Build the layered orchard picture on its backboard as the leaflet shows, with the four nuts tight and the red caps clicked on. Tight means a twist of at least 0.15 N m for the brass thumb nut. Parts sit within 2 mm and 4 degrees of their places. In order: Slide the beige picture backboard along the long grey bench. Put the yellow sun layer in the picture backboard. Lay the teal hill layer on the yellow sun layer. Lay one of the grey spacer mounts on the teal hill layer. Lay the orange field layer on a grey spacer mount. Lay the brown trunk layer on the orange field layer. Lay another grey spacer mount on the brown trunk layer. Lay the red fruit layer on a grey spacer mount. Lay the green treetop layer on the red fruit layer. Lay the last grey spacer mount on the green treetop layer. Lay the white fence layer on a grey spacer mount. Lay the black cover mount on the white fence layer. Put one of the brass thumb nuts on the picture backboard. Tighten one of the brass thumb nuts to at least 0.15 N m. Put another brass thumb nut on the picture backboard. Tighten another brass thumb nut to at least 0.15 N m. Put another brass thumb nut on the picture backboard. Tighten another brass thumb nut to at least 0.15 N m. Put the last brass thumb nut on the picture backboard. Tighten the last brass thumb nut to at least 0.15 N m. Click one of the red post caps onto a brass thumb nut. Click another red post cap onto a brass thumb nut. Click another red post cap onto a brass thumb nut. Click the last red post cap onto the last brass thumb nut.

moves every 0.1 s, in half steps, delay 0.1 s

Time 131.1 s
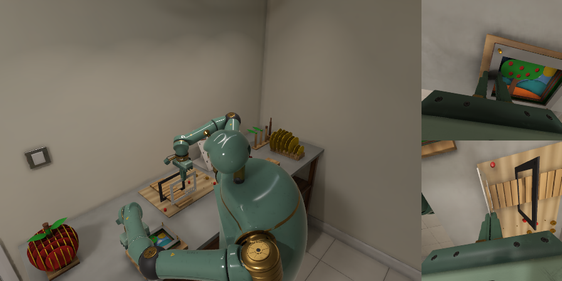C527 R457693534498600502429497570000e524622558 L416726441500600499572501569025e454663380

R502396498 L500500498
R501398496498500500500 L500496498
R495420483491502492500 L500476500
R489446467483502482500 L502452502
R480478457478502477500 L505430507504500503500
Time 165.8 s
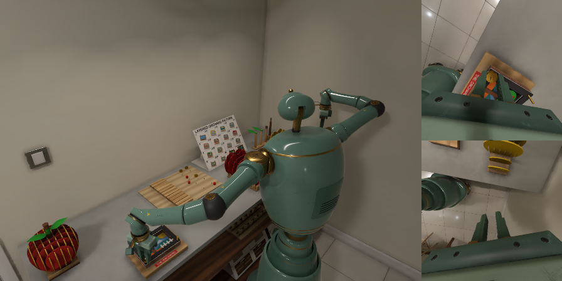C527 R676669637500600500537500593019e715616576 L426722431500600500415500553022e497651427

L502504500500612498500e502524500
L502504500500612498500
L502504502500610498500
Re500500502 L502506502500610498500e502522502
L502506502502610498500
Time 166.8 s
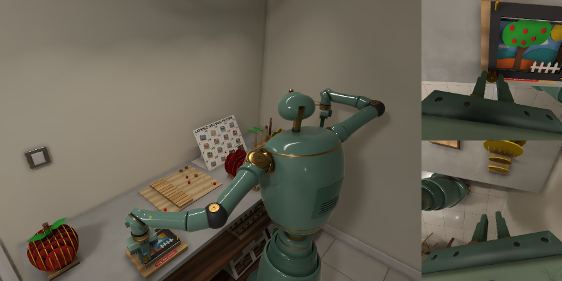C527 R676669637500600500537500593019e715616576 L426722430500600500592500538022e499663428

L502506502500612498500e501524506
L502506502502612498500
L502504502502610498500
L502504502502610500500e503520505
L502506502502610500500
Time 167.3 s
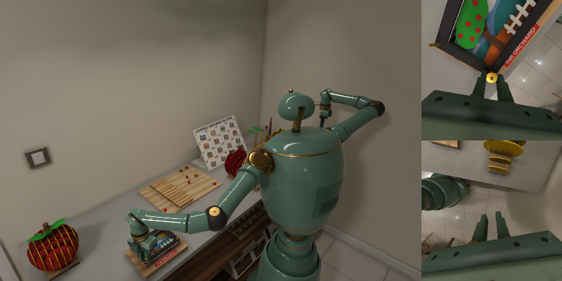C527 R676669637500600500537500593019e715616576 L426722430500600500585500447022e499666429

L502504502502610498500e500520508
L502504502502610498500
L502504502500610498500
L502504502502610500500e501518506
L502504502502610500500
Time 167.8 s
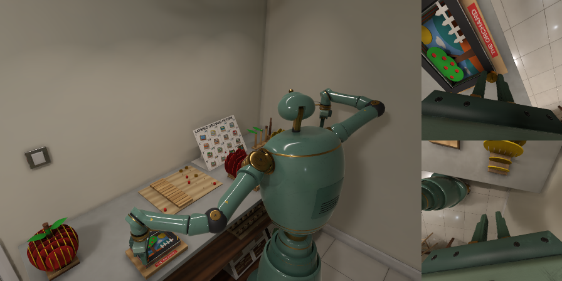C527 R676669637500600500537500593019e715616576 L426722430500600500487500401022e499672431

L502504502502604498500e500516508
L502504502502564498500
L502504502500522500500
hold
hold
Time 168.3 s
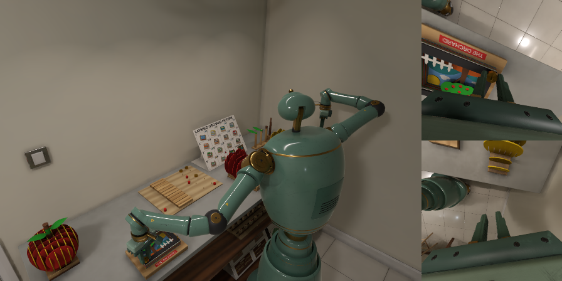C527 R676669637500600500537500593019e715616576 L426722430500600499441499419022e499674431

L500500500500500500500
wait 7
L500500500500492500512
L502502502502450498500
L502504502502406498500e501490496
L502502500500388500500
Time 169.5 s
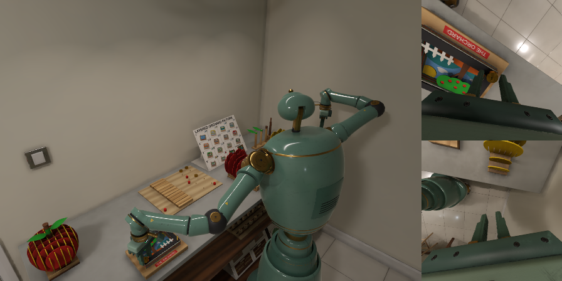C527 R676669637500600500537500593019e715616576 L426723431500600501475501403034e499672431

L500500498498384500500e504484493
L500498500498384500500
L500498500500384500500e501486494
L500498500500382500500
L500498500500382500500e503486495
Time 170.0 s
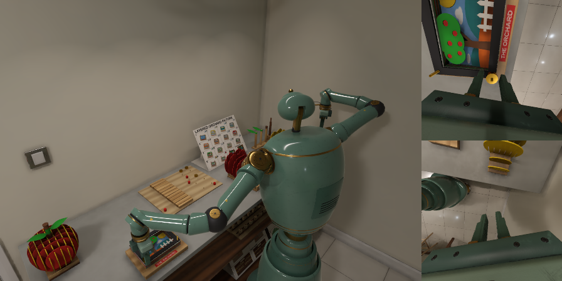C527 R676669637500600500537500593019e715616576 L426723431500600501576500435034e499667429

L500498500498384500500
L500500498498384500500e499484496
L500500500500384500500
L500498500500384500500e501482496
L500498500500384500500
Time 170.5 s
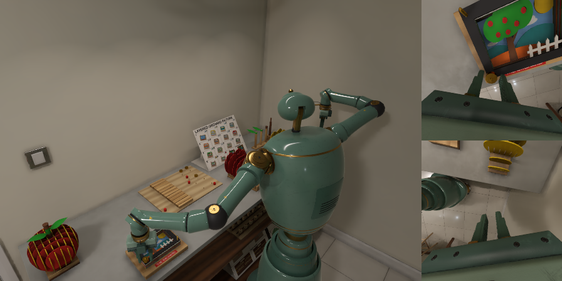C527 R676669637500600500537500593019e715616576 L426723431500600500596500530034e499664428

L500498500500384500500e496480497
L500498498500382500500
L500498500500382500500e498482498
L500498500500384500500
L500498500500384500500e496482499
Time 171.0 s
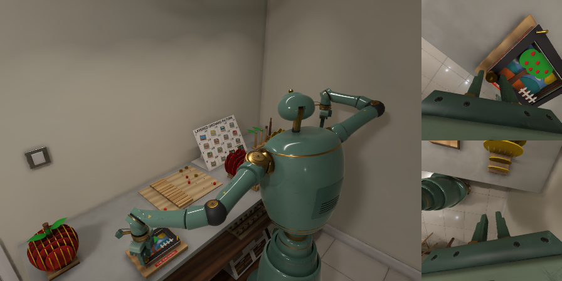C527 R676669637500600500537500593019e715616576 L426722431500600500515500599034e498658427

L500498498500384500500
L502500498500384500500e498480500
L502498500500384500500
L500498502500384500500e496484501
L500498500500384500500
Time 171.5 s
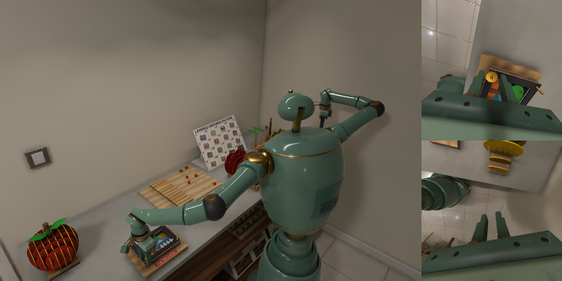C527 R676669637500600500537500593019e715616576 L426722431500600500412500547034e497652427

L500498498500400500466
L500498498500482500500
L500500500500568500500e507516497
L500500500500608500500
L500500500500616500500e502524498
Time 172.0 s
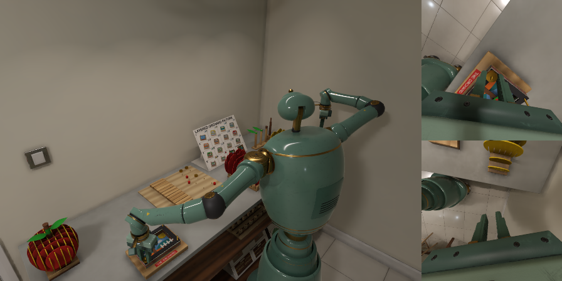C527 R676669637500600500537500593019e715616576 L426722431500600500409500542024e497650427

L500500500502616500500
L500500500502614500500e504524499
L500500502500614500500
L500500502500614500500
Re500498500 L500500502502614500500e502524502
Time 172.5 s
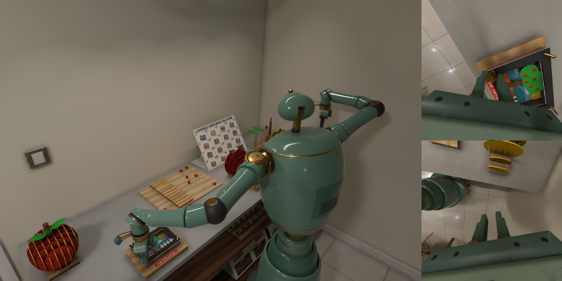C527 R676669637500600500537500593019e715616576 L426722431500600500497500600024e498656427

L500500502502614500500
L500500502502614500500
L500500502500616500500e499522504
L500500502500616500500
L500500502502614500500e501522504
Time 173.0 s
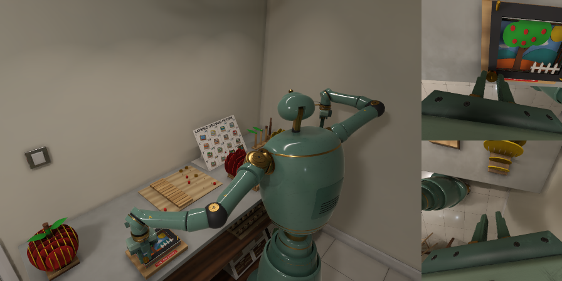C527 R676669637500600500537500593019e715616576 L426722430500600500592500538024e499663427

L500500502502614498500
L502500502500614498500e496520507
L502500502500614500500
L501500504502614500500
L502500502502614500500e501522506
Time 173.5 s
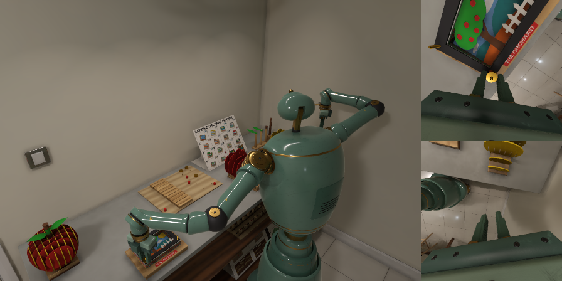C527 R676669637500600500537500593019e715616576 L426722430500600499583500445024e499667429

L502500502502616500500
L501500504502616498500
L502500502502614498500e500516508
L502500502502614500500
L502500502502606500500e498518508
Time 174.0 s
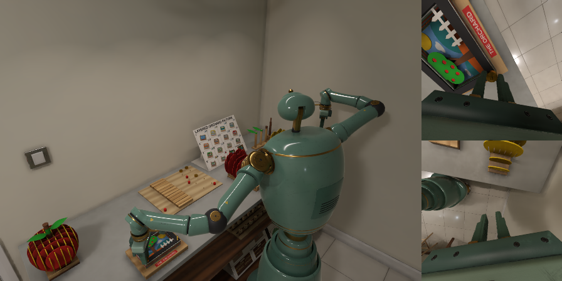C527 R676669637500600500537500593019e715616576 L426722430500600499488499401024e499671430

L502500502502566498500
hold
hold
L502500502502500500500
hold
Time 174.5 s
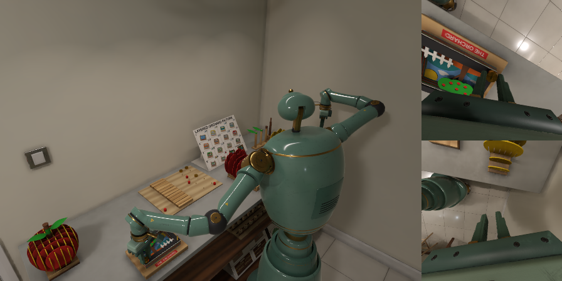C527 R676669637500600500537500593019e715616576 L426722430500600500450500413024e499673431

hold
L500498500500500500500
hold
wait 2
L500500502500448500510
L501500504500398500500e501488494
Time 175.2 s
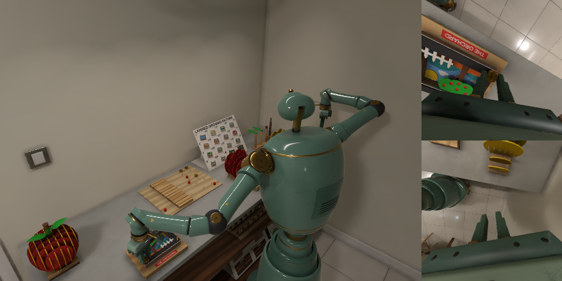C527 R676669637500600500537500593019e715616576 L426722430500600500454500411026e499673431

L502500502500384500500
L500500498500384500500e499486494
L500500498500384500500
L500500500500382500500e497486495
L500498500500382500500
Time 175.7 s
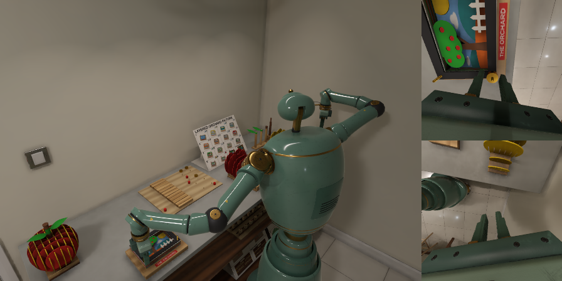C527 R676669637500600500537500593019e715616576 L426722431500600500559500419034e499669429

L500500500500384500500e499486496
L500500498498384500500
L500500498498384500500
L502498500500384500500e497482495
L500498500500384500500
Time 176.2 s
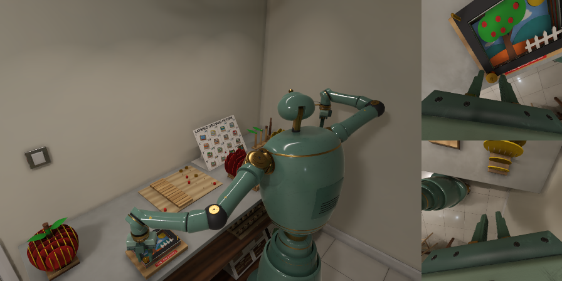C527 R676669637500600500537500593019e715616576 L426722431500600500596500529034e499663428

L500498500500384500500e496482497
L500500500500382500500
L500500500500382500500e500486498
L500498498500384500500
L500498498500384500500
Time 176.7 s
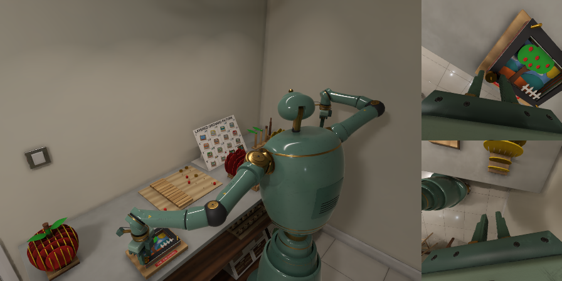C527 R676669637500600500537500593019e715616576 L426722431500600500526500597034e498659427

L500500500500384500500e496480499
L500500500500384500500
L500500500500384500500e500478500
L500498500500384500500
L500498500500384500500e496482501
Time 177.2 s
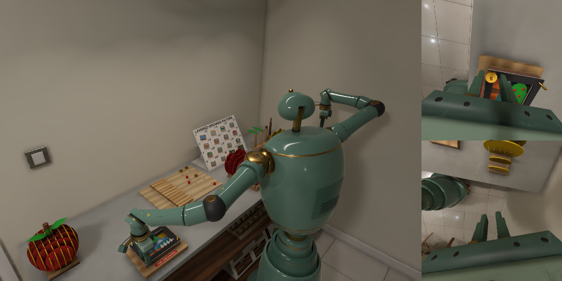C527 R676669637500600500537500593019e715616576 L426723431500600500425500566034e497653427

L500498500500384500500
L500500498500400500466e498486502
L500500500500482500500
L500498500500570500500
L500498500500610502500e507520495
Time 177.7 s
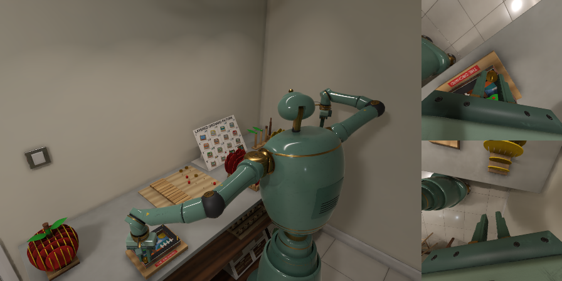C527 R676669637500600500537500593019e715616576 L426722431501600500401501512024e496649427

L500498500500618500500
L500500500500618500500e504522499
L500500500502618500500
Re500498500 L502500502502616500500e504524499
L502500502500616500500
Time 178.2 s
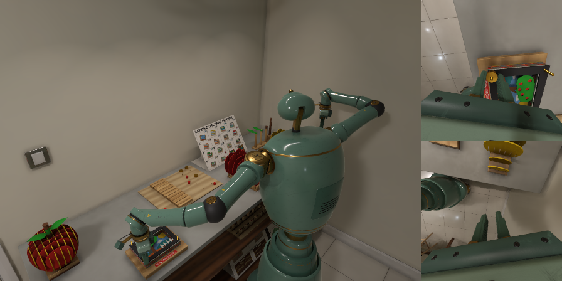C527 R676669637500600500537500593019e715616576 L426722431500600500478500598024e498656427

L500500502500618500500e504522503
L500500502502618498500
L502500502502616498500e501524504
L502500502502616500500
L502500502502616500500
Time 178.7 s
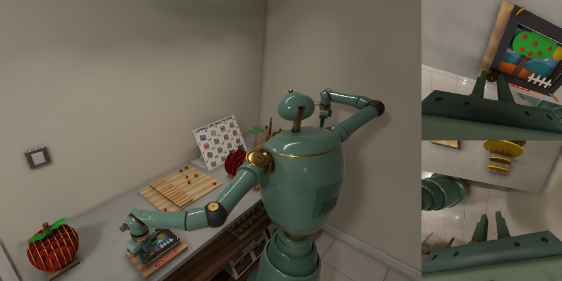C527 R676669636500600500537500593019e715616576 L426722430500600500578500562024e499662427

L502500502500616500500e501522504
L501500504500618500500
L501500504502618500500e501520504
L501500504502616498500
L502500502502616498500e498520508
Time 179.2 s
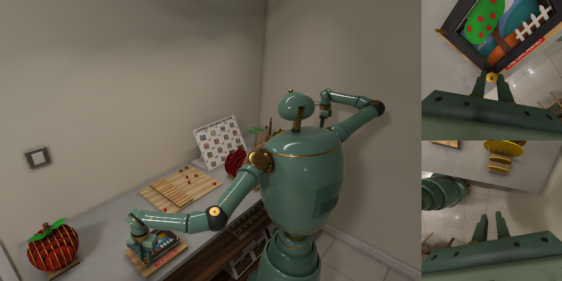C527 R676669636500600500537500593019e715616576 L426722431500600500595500467024e499666428

L500500500502618500500
L500500502502618500500e503518507
L500500502502616502500
L500500502502616500500e498518508
L500500502502616500500
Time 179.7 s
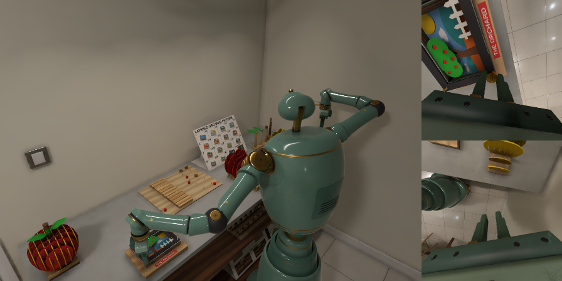C527 R676669637500600500537500593019e715616576 L427722430500600500512500401022e499670430

L499500504502608500500
L499500504502568500500e499512506
L499500504502524500500
hold
hold
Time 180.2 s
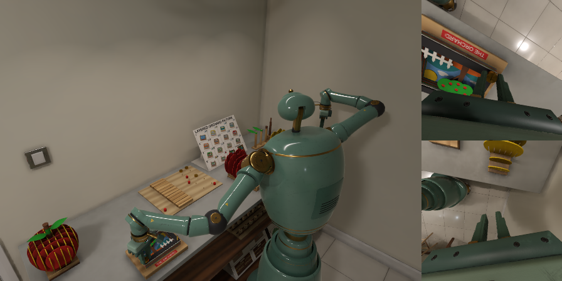C527 R676669636500600500537500593019e715616576 L426722430500600499450500413022e499674431

L500500500500500500500
hold
hold
hold
L500500500500500500500
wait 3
L500500500500490500512
L500500502502448500500
L500500502502404500500e503490495
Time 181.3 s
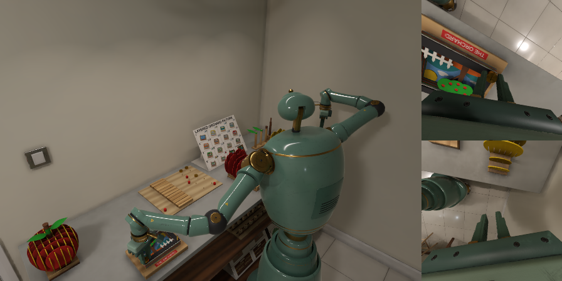C527 R676669637500600500537500593019e715616576 L426722430500600499452500412031e499673431

L500498502500386500500
L500498500498384500500e501486494
L500500500498384500500
L500500500500384500500e501486494
L500498500500382500500
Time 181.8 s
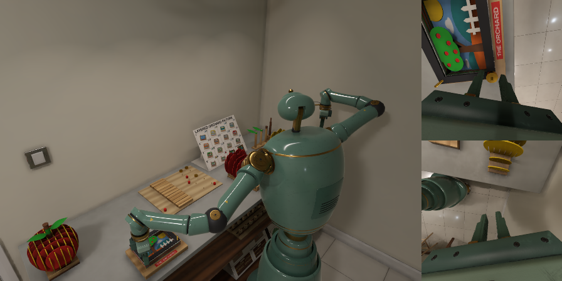C527 R676669637500600500537500593019e715616576 L426722431500600500550500413034e499669430

L500498500500382500500e501484494
L500500498498384500500
L500500498498384500500e499484496
L502500500500384500500
L500498500500384500500e501482496
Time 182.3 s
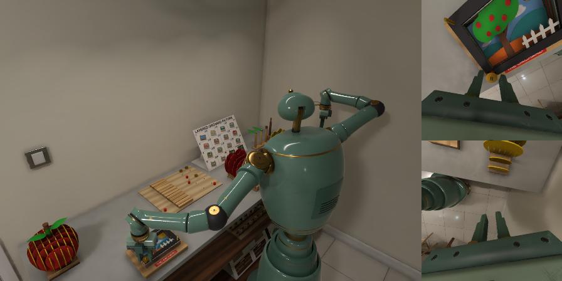C527 R676669637500600500537500593019e715616576 L426722431500600500598500519034e499664428

L500498500500384500500
L500500500500384500500e498484498
L500500500500384500500
L500498498500382500500
L500498498500382500500e498480498
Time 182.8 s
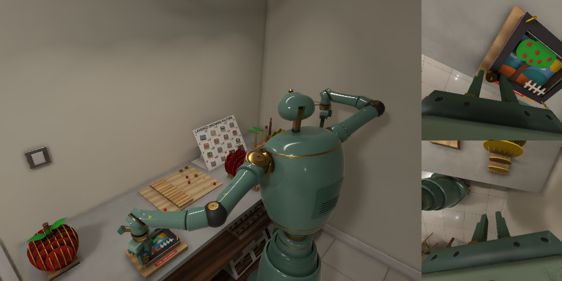C527 R676669637500600500537500593019e715616576 L426722431500600500526500596034e498658427

L500500500500384500500
L500500500500384500500e494482501
L500498500500384500500
L500498500500384500500e500484500
L502498500500384500500
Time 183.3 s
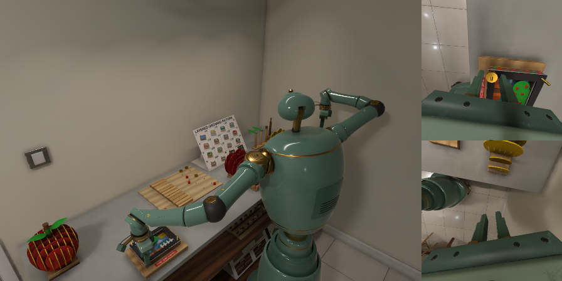C527 R676669637500600500537500593019e715616576 L426722431500600500432500574034e497653427

L500500498500384500500
L500500500500400500466e495480503
L500498500500482500500
L500498500500572500500e507514497
L500498500500610500500
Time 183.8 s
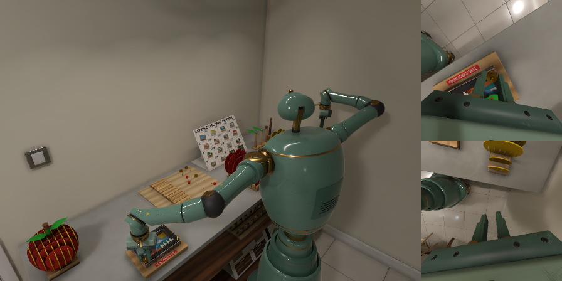C527 R676669637500600500537500593019e715616576 L426723431501600500400501503024e496649428

L500500500500616500500e509522498
L500500500502618500500
L500500500502618500500e509526498
L502500500500616500500
L502500500500616500500
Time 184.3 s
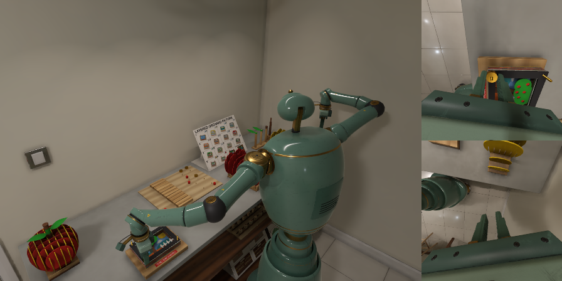C527 R676669637500600500537500593019e715616576 L426722431500600500457500590024e498655427

Re502500500 L502500500500616498500e502524502
L502500500500618498500
L500500500502618500500
L502500500502616500500e500520502
L502500500500616500500
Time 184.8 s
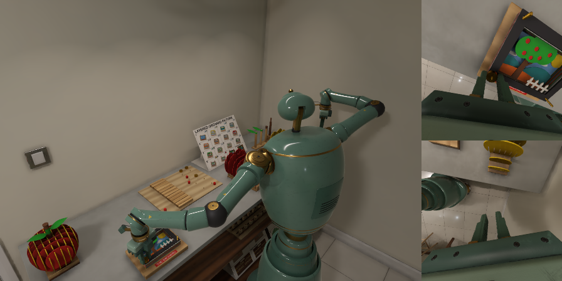C527 R676669637500600500537500593019e715616576 L426722431500600500563500578024e499661427

L500500502500616498500e503522507
L502500502500616498500
L502500502502618500500e501520504
L502500502502618500500
L502500502500616500500e499518506
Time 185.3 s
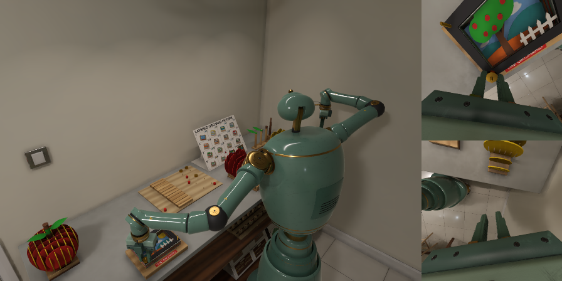C527 R676669637500600500537500593019e715616576 L426722431500600500594500467024e499667429

L502500502500616500500
L502500502502618498500e498518508
L502500502502618498500
L500500502502616500500e498518508
L500500502502616500500
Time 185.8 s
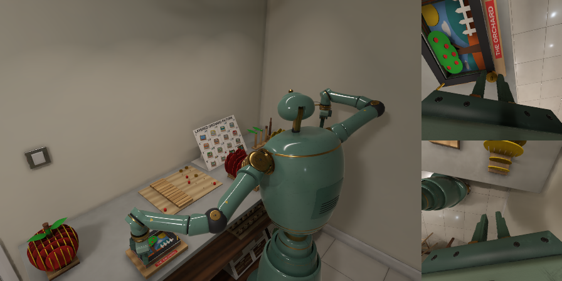C527 R676669637500600500537500593019e715616576 L426722431500600500522500403023e499671430

L500500502502608500500e498516508
L500500502502568500500
hold
hold
hold
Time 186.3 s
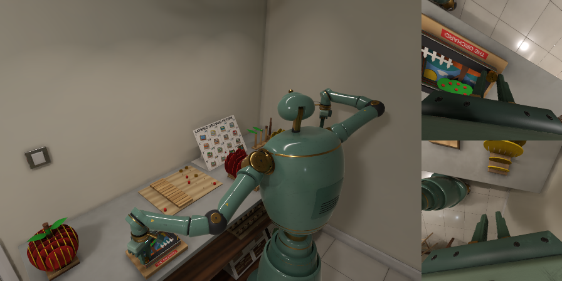C527 R676669637500600500537500593019e715616576 L426722430500600500450500413023e499674431

L500500502500450500511
L500500502500400500500e503488495
L502500500500382500500
L502500500500382500500e501488494
L500498500500384500500
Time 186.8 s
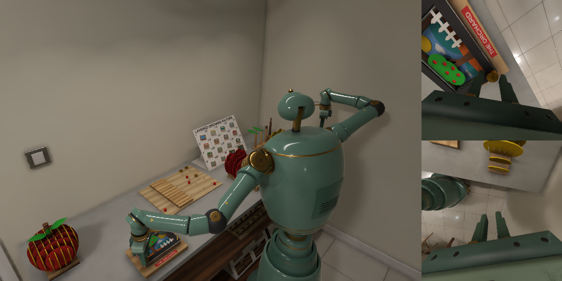C527 R676669637500600500537500593019e715616576 L426723431500600500508500400034e499671430

L500498500500384500500
L500498498500382500500e499482494
L500500500500382500500
L500500500500384500500e499486496
L500500498498384500500
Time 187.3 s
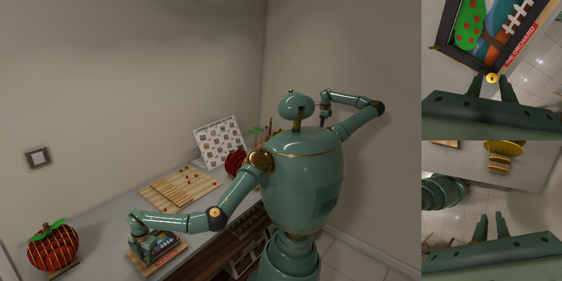C527 R676669637500600500537500593019e715616576 L426723431500600500593500464034e499667429

L500498500500384500500e499484496
L500498500500384500500
L500498500500384500500e501482496
L500500500500384500500
L500500498500384500500e496480497
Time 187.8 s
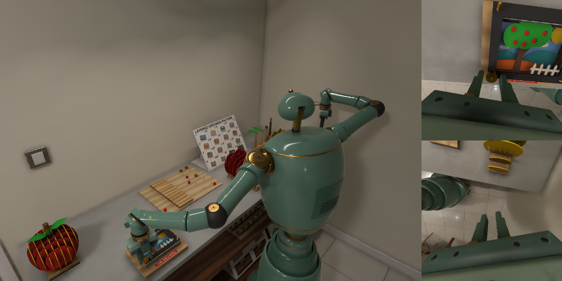C527 R676669637500600500537500593019e715616576 L426723431500600500573500568034e499662427

L500500498500382500500
L500498500500382500500e498482500
L502498500500384500500
L500500500500384500500e498482500
L500500500500384500500
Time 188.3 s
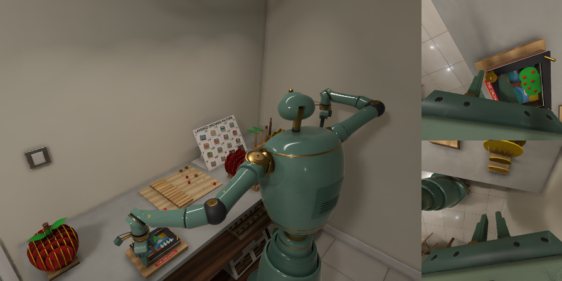C527 R676669637500600500537500593019e715616576 L426723431500600500460500592034e498655427

L500498500500384500500e496480501
L500498498500384500500
L500498500500384500500e498482502
L500498500500400500466
L500500500500482500500
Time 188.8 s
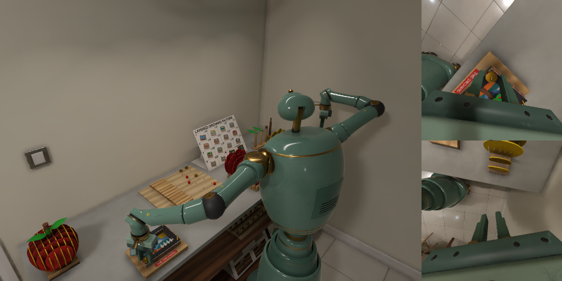C527 R676669637500600500537500593019e715616576 L426723431500600500401500515034e497650427

L500500500500570500500
L500500500500610500500e505524497
L500500500502618500500
L500500500502618500500e502526498
L500500500500616500500
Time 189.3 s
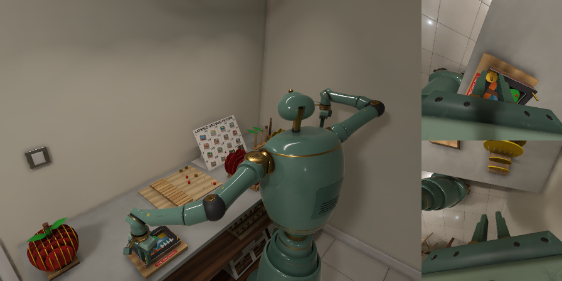C527 R676669637500600500537500593019e715616576 L426723431500600500429500571024e498654427

L500500500500616500500e504522499
L500500500502618500500
L500500500502618500500
L500500500500616500500e504524503
L500500500500616500500
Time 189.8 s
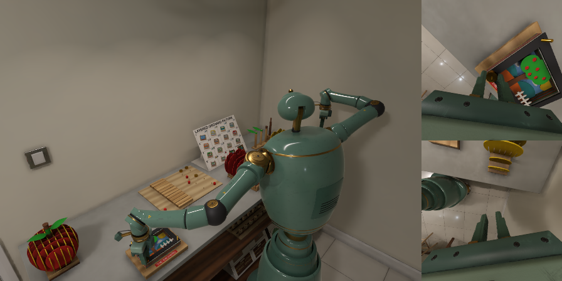C527 R676669637500600500537500593019e715616576 L426722431500600500522500597024e498658427

L500500502500616500500
L500500502502616500500e501520504
L500502502502618500500
L500502502500618500500e501524506
L500502500500616500500
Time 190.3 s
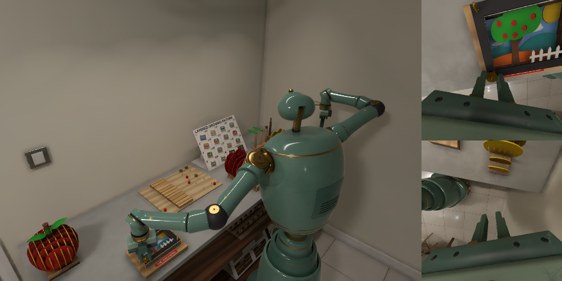C527 R676669637500600500537500593019e715616576 L426722431500600500599500511024e499665428

L500502502502616500500
L500502502502618500500e499518506
L500502502502618500500
L500502502502616500500e501518506
L500502502500616500500
